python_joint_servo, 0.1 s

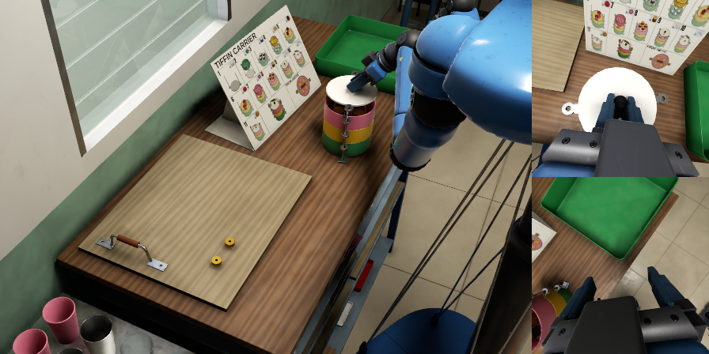R joints 20 18 115 0 -108 0, 548 -386 1077, 40 -15 -91, -34 -94 0, 94. L joints -45 28 92 -37 -101 56, 562 -73 1070, 58 27 -77, 42 -91 0, 23. Torso joints 759. Base. Camera -475 1077 2122, 57 -46 -68, -62 -78 0
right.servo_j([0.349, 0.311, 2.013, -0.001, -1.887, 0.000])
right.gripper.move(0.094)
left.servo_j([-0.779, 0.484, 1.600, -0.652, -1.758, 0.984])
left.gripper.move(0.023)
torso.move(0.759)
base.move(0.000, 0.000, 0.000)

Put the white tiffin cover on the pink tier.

left.servo_j([-0.779, 0.477, 1.595, -0.651, -1.748, 0.990])
left.gripper.move(0.013)
